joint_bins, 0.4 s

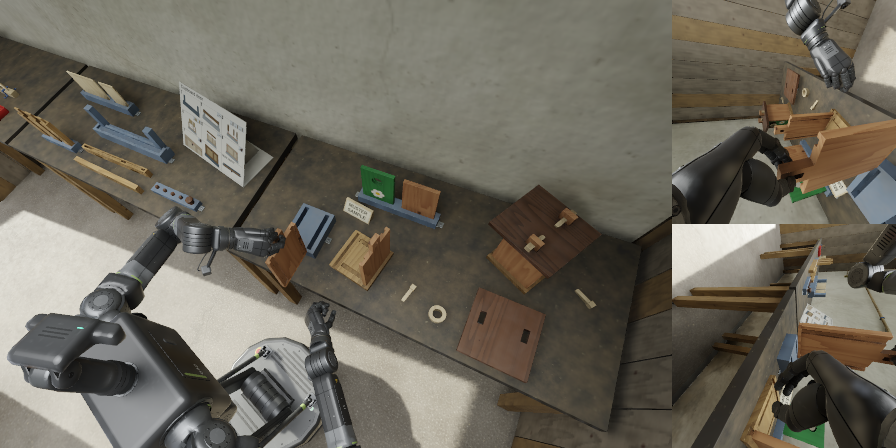R joints 37 61 -66 125 39 -27 -41, 416 -131 94, 76 8 -64, -10 99 0, 13, tips 15 33 124, 24 61 126, 6 61 125, -10 40 66, -21 39 60. L joints 64 31 -44 128 49 -89 -20, 449 69 332, 69 16 -71, -21 98 1, 10, tips 16 -35 124, 23 -61 125, 6 -60 125, -10 -42 56, -22 -42 51. Torso joints 385. Base. Camera 332 -444 1251, 25 39 -89, 67 -73 -13

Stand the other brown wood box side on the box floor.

128 128 128 128 128 128 128 36 128 128 128 128 128 128 128 128 128 128 128 128 128 128 128 119 94 92 118 84 134 144 0 128 128 128 128 128 128 128 128 128 128 128 128 128 128 128 128 128 128 128
